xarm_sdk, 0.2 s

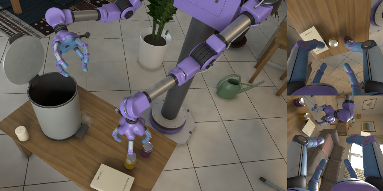R 754 -204 555, 30 88 -36, 77 0 64, 103, tips 0 -61 179, 61 0 179, 0 61 179, -61 0 179. L 703 140 270, -4 9 -100, -77 -64 -3, 98, tips 0 59 179, 59 0 179, 0 -59 179, -59 0 179. Camera 1167 453 1279, -55 -35 -76, -67 73 14
right.set_servo_cartesian([753.7, -204.0, 555.5, 119.4, -42.8, 140.6])
right.set_gripper_position(447)
right.move_thumb(0.0, -61.2, 178.6)
right.move_index(61.2, 0.0, 178.5)
right.move_middle(0.0, 61.1, 178.5)
right.move_ring(-61.1, 0.0, 178.5)
left.set_servo_cartesian([703.3, 139.5, 270.0, -178.5, 5.4, -49.9])
left.set_gripper_position(428)
left.move_thumb(0.0, 59.0, 178.9)
left.move_index(59.0, 0.0, 178.7)
left.move_middle(0.0, -58.9, 178.7)
left.move_ring(-59.0, 0.0, 178.7)

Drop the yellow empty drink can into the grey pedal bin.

right.set_servo_cartesian([745.2, -177.7, 531.0, 121.3, -51.4, 142.2])
right.set_gripper_position(450)
right.move_thumb(0.0, -61.3, 178.9)
right.move_index(61.6, 0.0, 178.6)
right.move_middle(0.0, 61.6, 178.6)
right.move_ring(-61.6, 0.0, 178.6)
left.set_servo_cartesian([701.9, 146.9, 218.0, -174.6, 1.7, -52.2])
left.set_gripper_position(429)
left.move_thumb(0.0, 59.3, 179.0)
left.move_index(59.3, 0.0, 178.7)
left.move_middle(0.0, -59.3, 178.7)
left.move_ring(-59.3, 0.0, 178.7)
